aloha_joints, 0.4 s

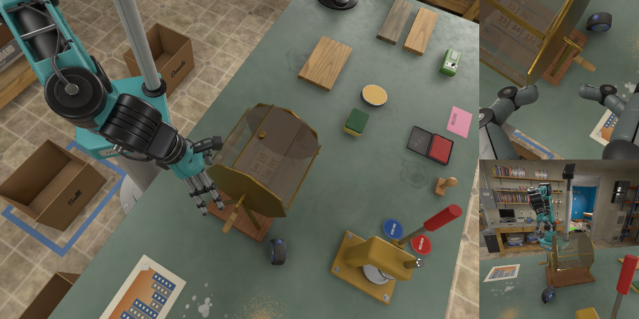R joints -19 15 100 -34 42 54, 426 286 302, 14 49 -86, 99 -14 8, 35, tips 0 -27 107, 19 83 111, 0 23 108, -19 85 110. Camera 660 259 875, -40 15 -90, 26 96 5
[-0.332, 0.254, 1.741, -0.594, 0.725, 0.949, 0.33, 0.000, -0.027, 0.107, 0.019, 0.083, 0.111, 0.000, 0.023, 0.108, -0.019, 0.085, 0.110]

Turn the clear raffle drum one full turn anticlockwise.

[-0.154, 0.330, 1.841, -0.745, 0.525, 1.477, 0.36, 0.000, -0.027, 0.108, 0.019, 0.086, 0.109, 0.000, 0.026, 0.109, -0.019, 0.086, 0.108]
